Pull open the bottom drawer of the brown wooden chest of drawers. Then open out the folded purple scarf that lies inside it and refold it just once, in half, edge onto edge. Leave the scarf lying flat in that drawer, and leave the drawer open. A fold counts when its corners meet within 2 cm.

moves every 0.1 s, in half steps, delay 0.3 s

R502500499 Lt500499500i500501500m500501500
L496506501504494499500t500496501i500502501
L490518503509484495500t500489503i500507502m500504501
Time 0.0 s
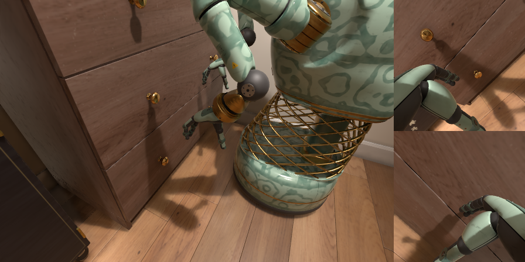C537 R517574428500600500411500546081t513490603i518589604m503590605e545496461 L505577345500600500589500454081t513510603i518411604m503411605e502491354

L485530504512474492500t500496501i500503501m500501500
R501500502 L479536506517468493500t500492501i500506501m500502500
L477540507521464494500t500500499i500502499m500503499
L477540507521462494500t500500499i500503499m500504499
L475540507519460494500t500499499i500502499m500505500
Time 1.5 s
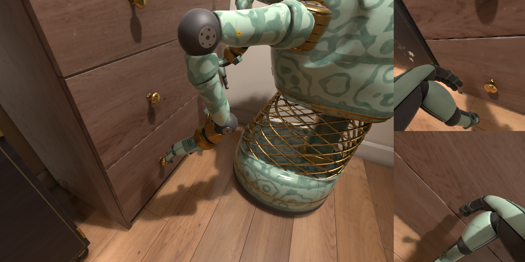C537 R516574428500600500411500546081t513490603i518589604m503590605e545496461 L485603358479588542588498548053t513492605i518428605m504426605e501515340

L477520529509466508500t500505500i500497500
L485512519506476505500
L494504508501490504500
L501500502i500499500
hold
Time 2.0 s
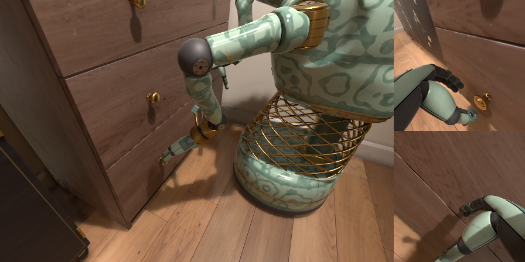C537 R516574428500600500411500546081t513490603i518589604m503590605e545496461 L478609366459582539566498575047t513489604i518432605m504430605e500526348

hold
hold
L489516505t500498500i500501500
L477532513m500503500
L473538514t500494500i500503500m500502500
L473538514t500498500i500502500m500503500
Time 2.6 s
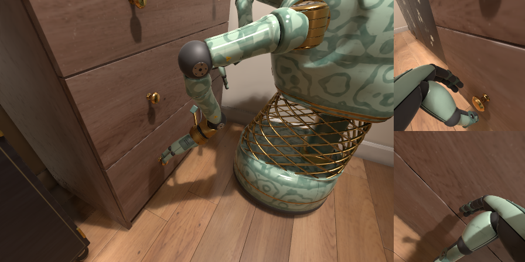C537 R516574428500600500411500546081t513490603i518589604m503590605e545496461 L477611366458582538566499575048t513491604i518431605m504430605e500527349

L473538514t500495500i500503500m500501500
L475534514t500501500i500501500m500501500
L486520508
L495506504i500499500
Li501497500
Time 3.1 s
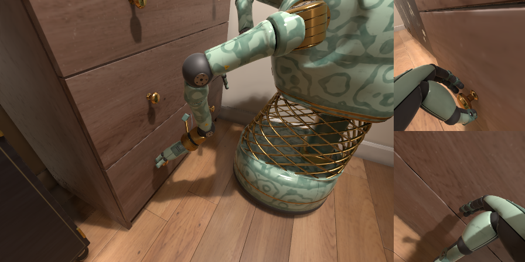C537 R516574428500600500411500546081t513490603i518589604m503590605e545496461 L470620370458582538566499575041t513486604i518434605m504432605e501534355

Lt500496500i501503500m500504500
L499498502t500495500m500505500
R502500499 Li501504501
Lt500496500i501504500m500505500
Lt500496500i501504500m500504500
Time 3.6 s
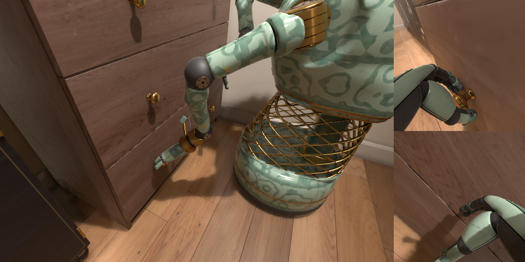C537 R516574428500600500411500546081t513490603i518589604m503590605e545496461 L469622370458582538565499576038t513486604i517436605m504435605e502536356

Lt500501500i501505500m500504500
Lm500502500
L499498502i501504500m500499500
Li501504500m500499500
Li501504500
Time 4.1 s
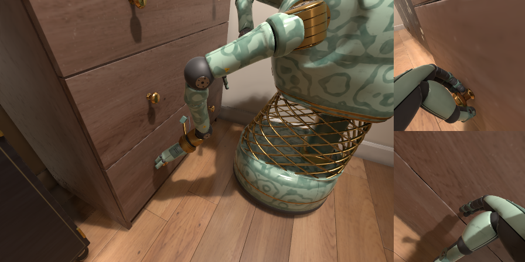C537 R517574428500600500411500546081t513490603i518589604m503590605e545496461 L468622370458582538566499575030t513484604i517443605m504440605e502536357

R501500502 Li501504500
Li500504500
Lt500493499i500503499m500502499
Lt502479495i499512496m500507498
Lt503467488i499520491m500511496
Lt504465485i499523489m500512496
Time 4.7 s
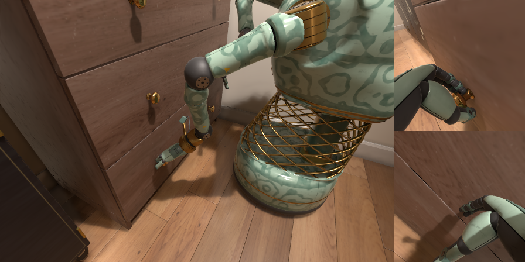C537 R516574428500600500411500546081t513490603i518589604m503590605e545496461 L468622370458582538566499575029t513484604i518447605m504439605e502536357

Lt503471489i501520491m500511497
Lt497480492i502521490
Lt495484492m500505498
Lt495480490i500522490m500508496
Lt494479489
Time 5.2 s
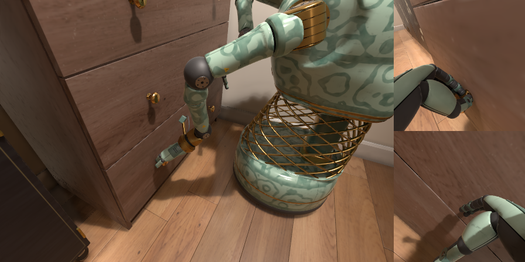C537 R516574428500600500411500546081t513490603i518589604m503590605e545496461 L468622371458582538565499576005t522466600i516449604m504448603e502536357

R505496503 L508498500t494477488i499525489m500510496
R515478510503504497500 L526500490501500502500
R529458521508506493500 L548502480501496502500i501526488m499512495
R541440532510508491500 L575504465499494502500t496478487i500528486
R549428538511510488500 L595508455496492501500t495483491i499526488m499514494
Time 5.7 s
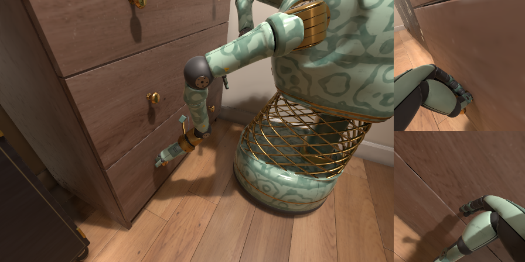C537 R517573429500600501411500546081t513490603i518589604m503590605e546494461 L468622371457582538566499576002t522464600i516450605m505448604e502536357

R552424537513510488500 L602510456496490501500t494492497i499523490m499513494
R551424539515510487500 L598508459496490501500t493496499i499520492m499512495
R550424542513512486500 L595508460498492499500t492500501i499517494m499511496
R550424544512512484500e559464533 L593508463499494496500t492504503i499514496m499510496
R552424541512512484500e561472532 L591510463499494496500t492502502i499514495
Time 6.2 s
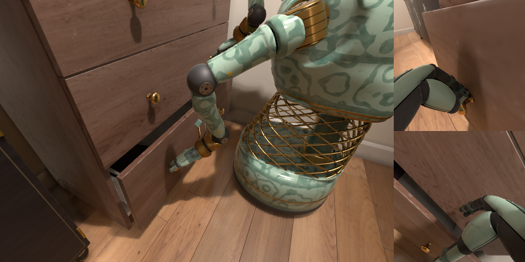C537 R528557437509599509415502552081t513490603i518589604m503590605e554482466 L482621363450579535561504579000t523455597i517452606m505446607e504540354

R549426540513510486500 L593510463t491501501i498515494
R544436535511508486500 L595510462t491500500i498516493m499512494
R491516490497498503500 L484500509500500500500t491499500i498517493m499514494
R472542477494496508500 Lt492498499
L503504497500500500500
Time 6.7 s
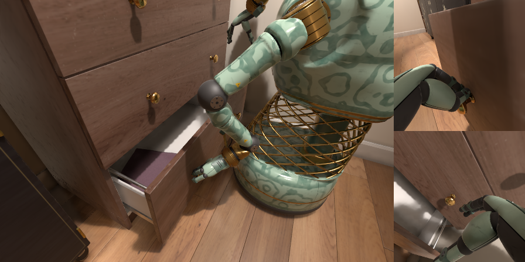C537 R543534450523595519422507562081t513490603i518589604m503590605e574471475 L504621352446578532558506581000t524456599i517452607m505443609e511550349

L535504486t497500501i503512496m500505498
R502500499 L526506490t494505503i503508498m499505498
R505498494 L513504494t494506503i503508498
R503500495
L509502495t493504501m499507497
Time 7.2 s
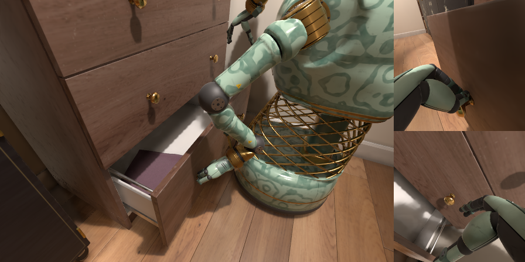C537 R540538448521596517421506562081t513490603i518589604m503590605e570472473 L503620352447579531558507581000t520459600i514455606m504449607e510548350

L507502496t493504501
L505500496t493504501
L504500499
L504500499499500498500t493504500i500506498
L504498499i500505498
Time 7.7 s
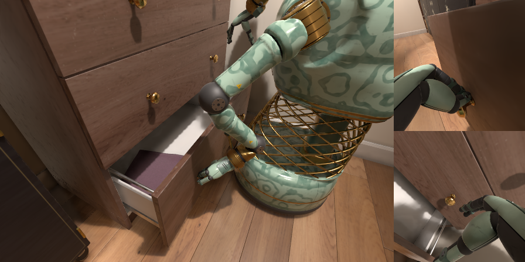C537 R540538447521596518421506561081t513490603i518589604m503590605e570472473 L504620351447579531558507581000t521461601i517456606m504448608e510548349

L502498499
L502498499t494502501
Lt494505502i500499500m500502497
R502500499 Lt494513503i501488502m500494499
Lt493520503i501480501m500491498
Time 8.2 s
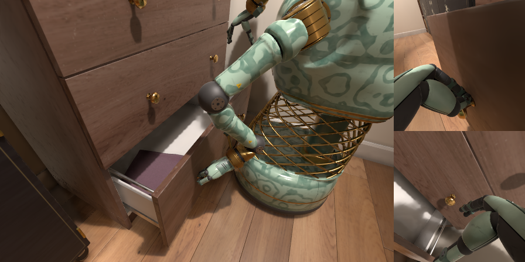C537 R540538447521596518421506561081t513490603i518589604m503590605e570472473 L503620351448579531558506581000t520465601i517458605m504449607e510547349

Lt494519502i501479500m499489498
Lt494515501i501479499m499491498
Lt495509500i501484499m500496500
Lt497504501i501488499
Lt500498500
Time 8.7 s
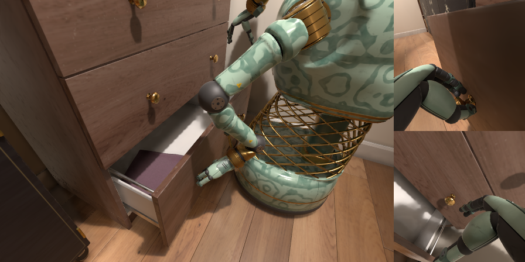C537 R540538447521596518421506561081t513490603i518589604m503590605e570472473 L504620351448580531558506581030t515483604i517443605m503439605e510547349

L501502504t501496500
L504506507i501496501
L506508507i501498501
L508508506i501501501
L506506505i501503501
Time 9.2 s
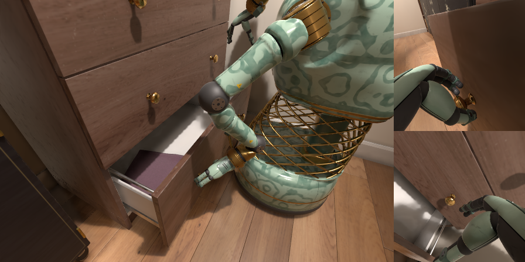C537 R540538447521596518421506561081t513490603i518589604m503590605e570472473 L504620351448580531558506581040t512486604i517431604m504436605e510548349

Li500505501
R502500501 Li500506500m500501500
L501500502t500497500i499503500
Lt500496500i499505500m500501500
Lt500496500i500505500
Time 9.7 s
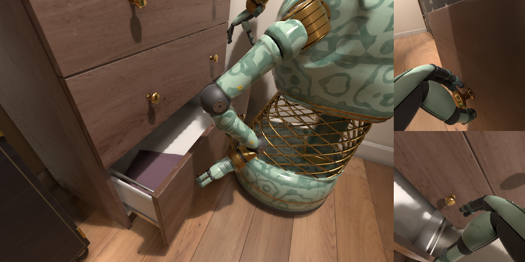C537 R540538447521596518421506561081t513490603i518589604m503590605e570472473 L505622352448580531558506581038t512485604i518434605m504436605e511550350

Lt500496500i500505500m500501500
Lt500496500i500505500
Li500505500
Lt500496500i500505500
Li500505500
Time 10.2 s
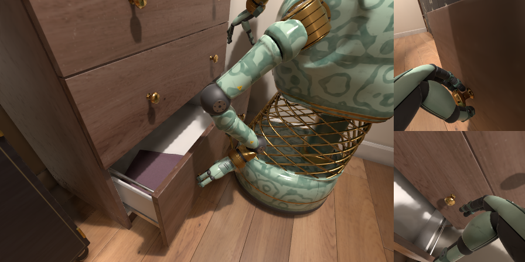C537 R540538447521596518421506561081t513490603i518589604m503590605e570472473 L505622353448580531558506581031t512481604i518440605m504435606e511550350

Lt500501500i500501500
Lt501488497i500508498m500506499
Lt503474490i499517493m500510497
Lt505464483i499524489m500514495
Lt504466483
Lt504465483i500524490m501514496
Lt498474486i501524489m501514495
Lt497482490i502522490m501512496
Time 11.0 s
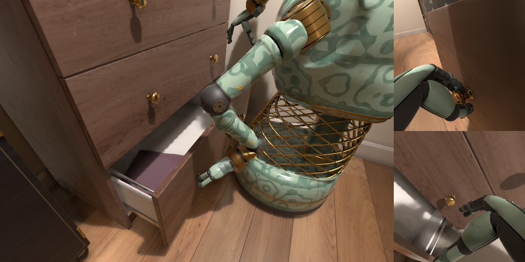C537 R540538447521596518421506561081t513490603i518589604m503590605e570472473 L505622353448579531558506581021t514475604i516447605m503437605e511550350

hold
hold
L513502496t497479488i501525489m499513495
L519502494
L524502491
L528504490t496479488m500515495
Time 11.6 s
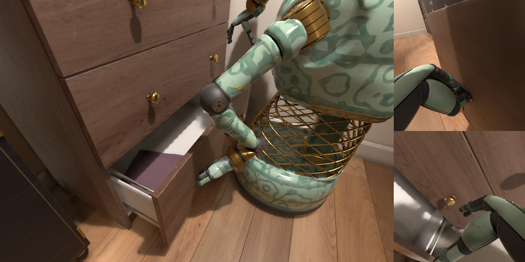C537 R540538448521596518421506561081t513490603i518589604m503590605e570472473 L504622353447579531558507581005t521462600i516449604m505441605e511549350

L532506489t495486492
L533506490t494489494i499523489m501517494
L531506493t493489494
L527506494t493489493
L526506495t493488492i498524488m500518493
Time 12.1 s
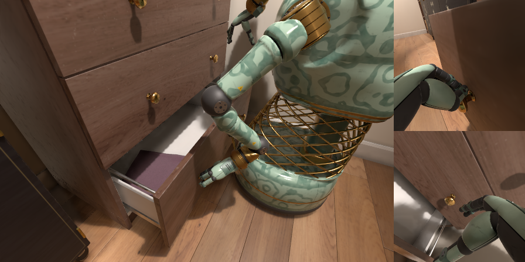C537 R540538448521596518421506561081t513490603i518589604m503590605e570472473 L507621351447579531558507581000t524452596i517452604m504439606e512550349

L526506495
R500500500 L522506498
hold
hold
L521508500
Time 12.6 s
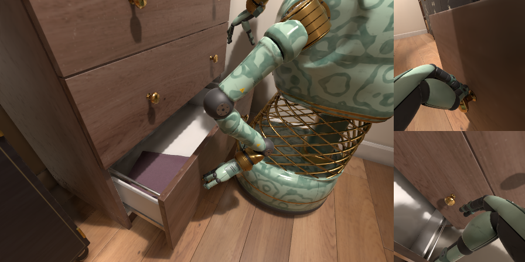C537 R540538448521596518421506561081t513490603i518589604m503590605e570472473 L509621349447579531558508581000t525451596i518452605m503440606e513551349

L523508500
L525510499
R502500499 L525510501
L525510501
L525512501
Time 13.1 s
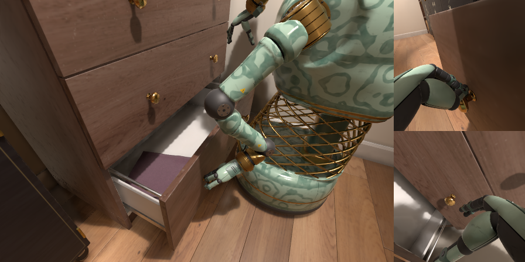C537 R540538448521596518421506561081t513490603i518589604m503590605e570472473 L510621349446579531558508581000t525451596i518452605m503440606e513552349

hold
hold
hold
L525512501
L531510499
